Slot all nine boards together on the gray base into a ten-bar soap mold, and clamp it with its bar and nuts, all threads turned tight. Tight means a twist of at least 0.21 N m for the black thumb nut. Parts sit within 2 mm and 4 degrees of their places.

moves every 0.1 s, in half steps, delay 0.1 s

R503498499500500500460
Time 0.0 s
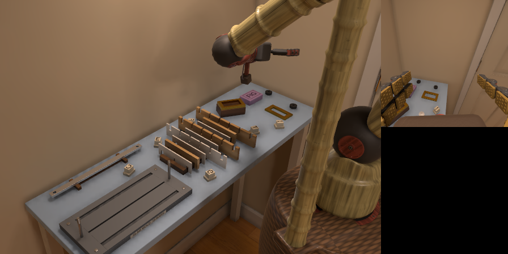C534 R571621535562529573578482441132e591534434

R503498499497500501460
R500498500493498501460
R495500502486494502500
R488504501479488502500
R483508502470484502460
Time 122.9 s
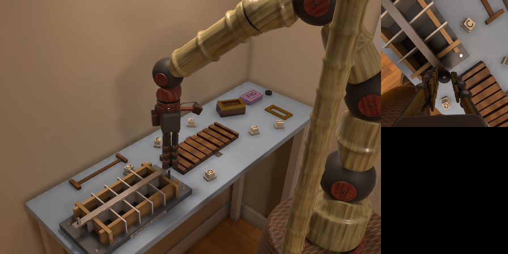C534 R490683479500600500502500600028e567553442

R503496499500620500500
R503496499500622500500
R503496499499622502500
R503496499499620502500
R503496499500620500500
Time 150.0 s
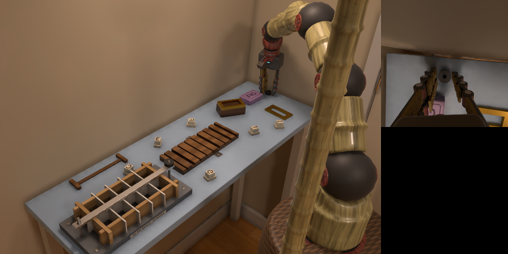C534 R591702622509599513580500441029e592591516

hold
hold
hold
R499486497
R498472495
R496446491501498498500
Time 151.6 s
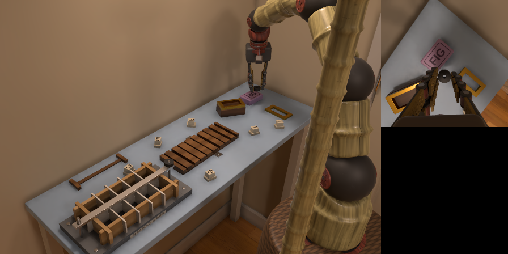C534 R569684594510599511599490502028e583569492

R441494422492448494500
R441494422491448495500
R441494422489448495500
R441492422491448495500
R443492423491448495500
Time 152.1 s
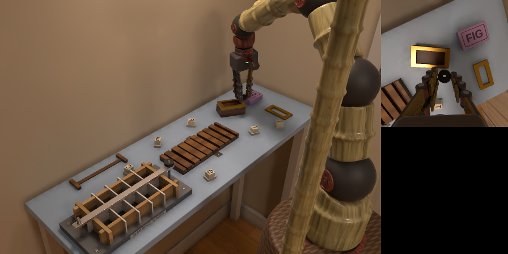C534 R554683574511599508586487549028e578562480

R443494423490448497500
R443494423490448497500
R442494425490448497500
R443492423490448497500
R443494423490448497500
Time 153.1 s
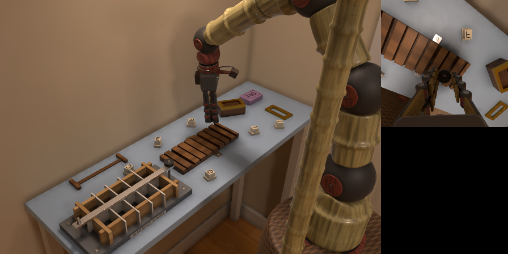C534 R522681534512599505507494600028e570556461

R443494423489448499500
R444492424489448499500
R444492424491448500500
R443492423491448500500
R443492423491448500500
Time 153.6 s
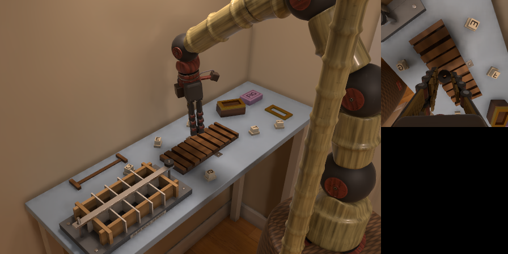C534 R506680514512599503460503592028e566555454

R442494425489446499500
R442494425488446501500
R442492425490448502500
R444492424490450502500
R445492422491448500500
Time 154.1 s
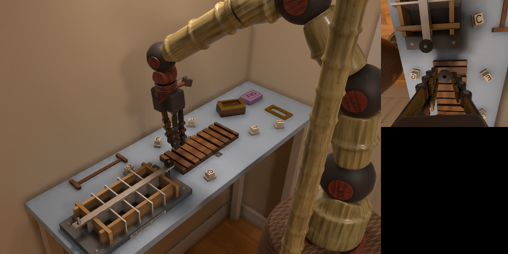C534 R490679494512599501422509562028e560555448

R443494423490448502500
R442492425490448502500
R444494424488448501500
R444494424488448501500
R443492423490448502500
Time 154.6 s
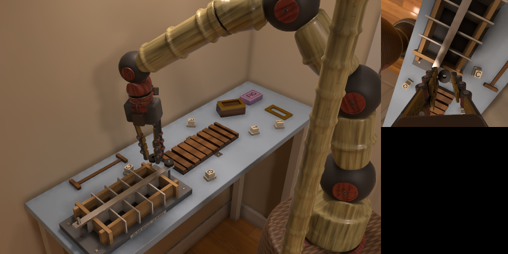C534 R475678474513599498402513517028e551558443

R443492423489448503500
R443492423489448503500
R444494424489448503500
R444494424490448502500
R444492424489448503500
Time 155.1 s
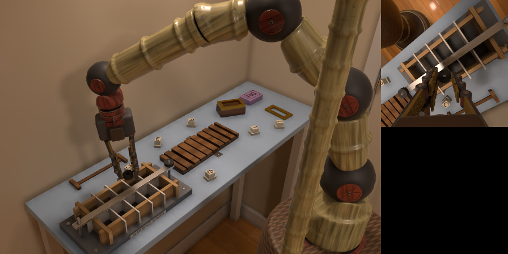C534 R459677453514599496406512468028e541562437

R443492423489448503500
R444492424489448503500
R444494424489448503500
R444494424491450504500
R450496431491454504500
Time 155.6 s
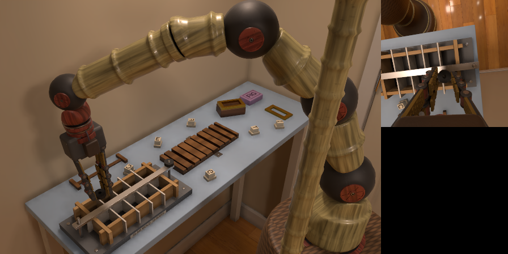C534 R443676433514599494431505427028e530568430

R457498440491460504500
R472500459494472504500
R487502477496484503500
R497500492
hold
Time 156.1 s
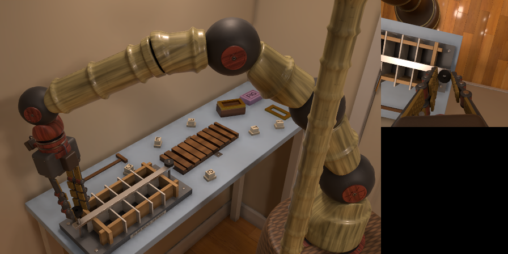C534 R434677422514599493454500411028e525573427

hold
hold
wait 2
R504496500
R506496501
hold
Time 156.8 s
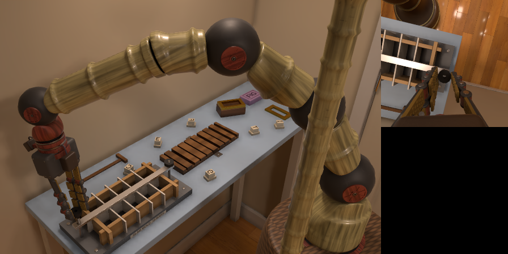C534 R434677422514599492453500412028e525572427

R504496500
hold
hold
R504504497
R505512498
R506512496
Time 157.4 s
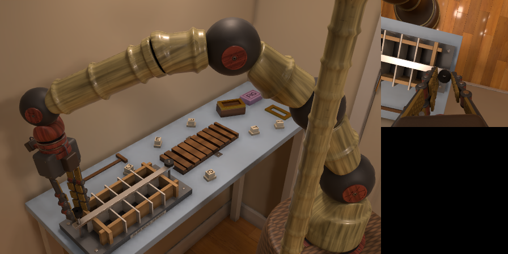C534 R435679422514599493453500412028e525573427

R505506498500498500500
R503500499
R502500501
hold
R501498498
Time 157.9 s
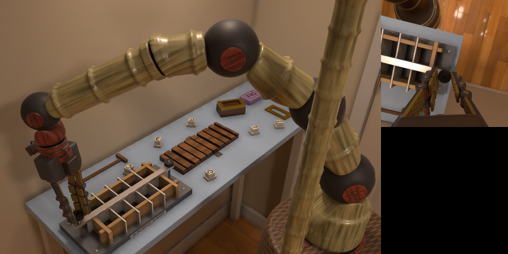C534 R435680422514599493454500411028e524573427

R504502497
R505508498
R504510500
R503508499
R503504499
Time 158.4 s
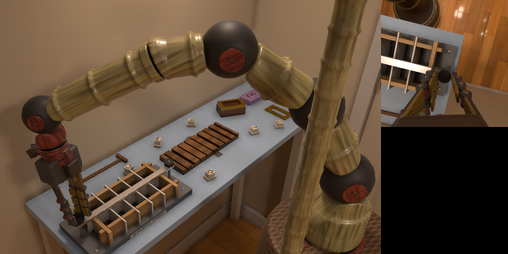C534 R435683422514599493454500411028e523574427

hold
hold
R503500499500500500510
R503500499500500500509
hold
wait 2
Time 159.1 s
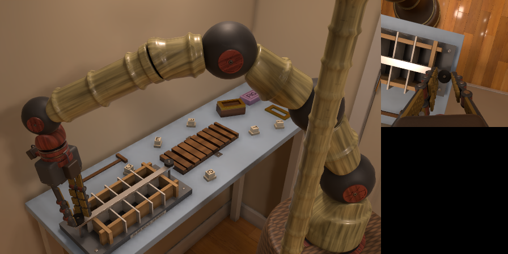C534 R435683422514599493454500411036e523574427

hold
R505494498503500504500
R505494498507500513500
R506494496509500518500
R506494496511500519500
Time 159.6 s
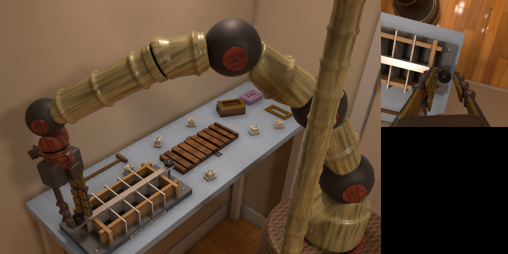C534 R435683422507600496454500411037e528571426

R505496498508500515500
hold
hold
hold
hold
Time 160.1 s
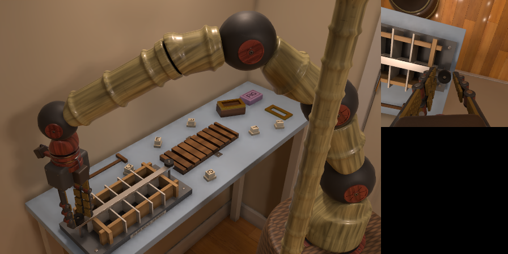C534 R435683422501600500454500411038e531569425

R503494499502502501463
R503494499501506503500
R503496499499508502500
R503498499500516500500
R503498499500552500500
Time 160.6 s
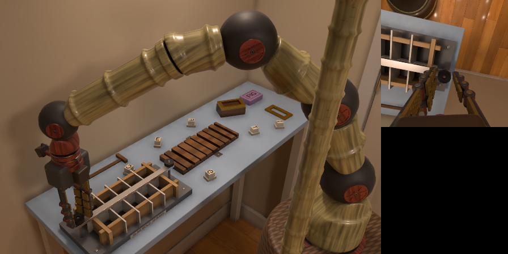C534 R435683422500600500448500415032e531568425

R503496499500590500500
R503496499500610500500
R503496499500614500500
R503496499500616500500
R503496499500616500500
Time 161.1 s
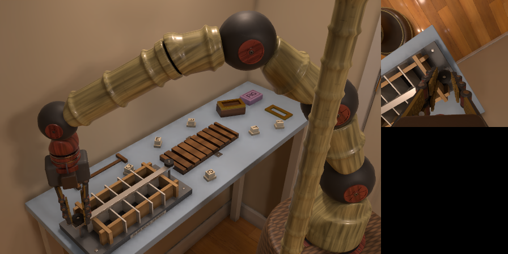C534 R435683422500600500400500492028e531569425

R503496499500616500500
R503496499499614502500
R503496499499614502500
R503496499500616500500
R503496499500616500500
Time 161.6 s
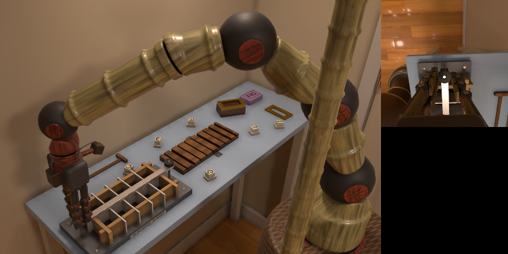C534 R436683422500600500443500582028e531569425

R503496499500616500500
R503496499499614502500
R501496498499614502500
R501496498500616500500
R501496498500616500500
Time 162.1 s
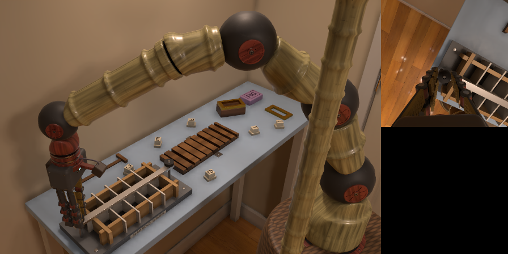C534 R436683422501600500543500590028e531569425

R501494498500616500500
R503494499502616501500
R503494499502614501500
R503494499502614501500
R503494499499616502500
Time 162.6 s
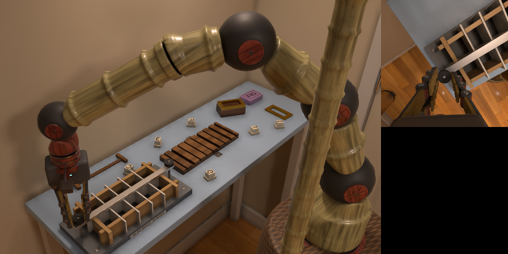C534 R436683422501600500600499508028e531569425

R502494501499616502500
R502494501500614500500
R503494499502614501500
R503494499502616501500
R503494499500608500500
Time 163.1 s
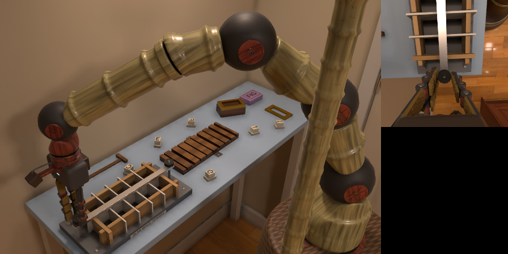C534 R435683422500600500556500417028e531569425

R503494499500568500500
R503494499500526500500
hold
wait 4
R503492499
hold
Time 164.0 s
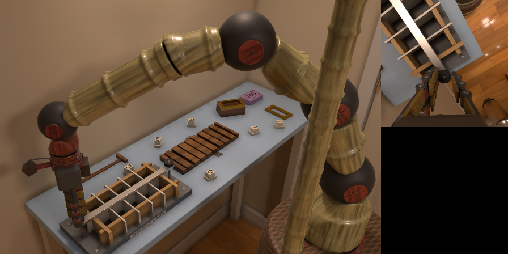C534 R435683422500600500529500404028e531569425

hold
R503492499500498500510
R503492499500496500509
R503492499500490500500
R503492499500478500500
R504496500500440500500
R503500499500402500500
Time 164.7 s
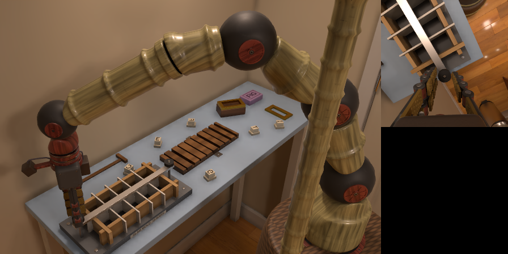C534 R435682422500600500541500409037e531569425

R503498499500384500500
R503496499500380500500
R504496500500378500500
R504496500500378500500
R503498499500380500500
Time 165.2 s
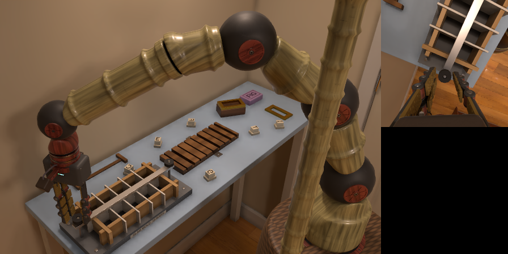C534 R435683422500600500600500492037e531569425

R503498499500380500500
R503496499500380500500
R503496499500380500500
R503496499500378500500
R503496499500378500500
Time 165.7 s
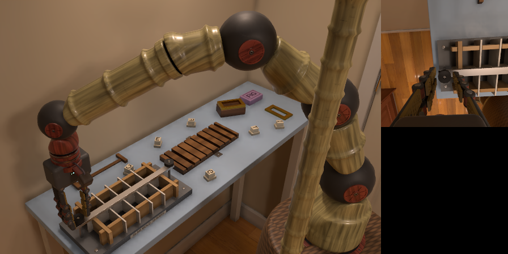C534 R435683422500600500553500585037e531569425

R503496499500380500500
R503496499500380500500
R503496499500380500500
R503496499500380500500
R503498499502378501500
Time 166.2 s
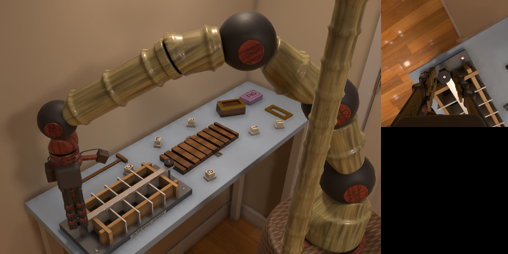C534 R435683422501600500448501585037e531569425

R503498499502378501500
R504496497500380500500
R504496497500380500500
R504496500500380500500
R504496500500380500500
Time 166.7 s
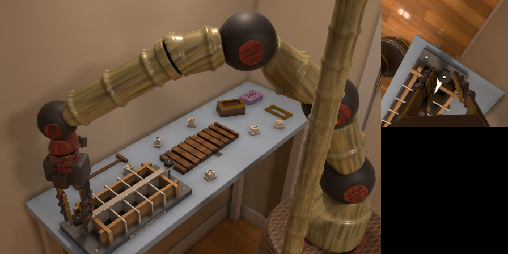C534 R435683422500600500400500492037e531569425

R503496499500380500500
R503496499500378500500
R503496499500378500500
R503496499500388500500
R503496499500428500500
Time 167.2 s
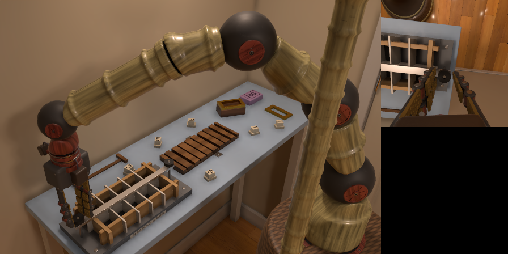C534 R435683422500600500462500408037e531569425

hold
hold
hold
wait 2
R503498499
hold
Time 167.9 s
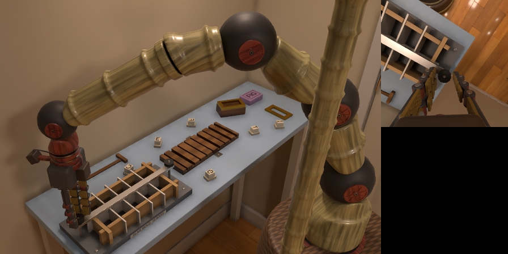C534 R435683422500600500482500402037e531569425

hold
hold
R503496499500502500463
hold
R504498500499506502500
R505498498499516502500
